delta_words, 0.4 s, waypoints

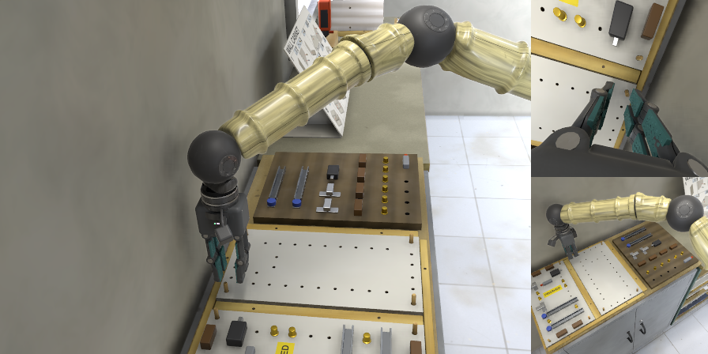R -123 685 821, 0 100 0, -98 0 19, 29. Base. Camera 777, -4 52 85, 100 9 0

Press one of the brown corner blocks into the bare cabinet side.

R right 106 up 4 away 94 tipaway 0 open 2 B500500500
